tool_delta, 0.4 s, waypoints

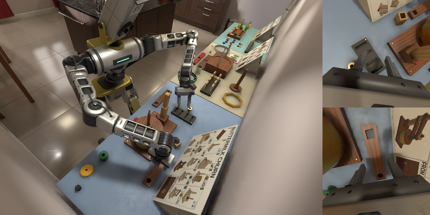R 76 736 292, 0 100 0, 83 0 -56, 64. L 225 697 647, 9 86 -50, -98 0 -19, 52. Base. Camera 1581, 9 74 66, 99 -12 0

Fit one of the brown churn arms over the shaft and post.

R501500549499500501500 L500500500 B500500500
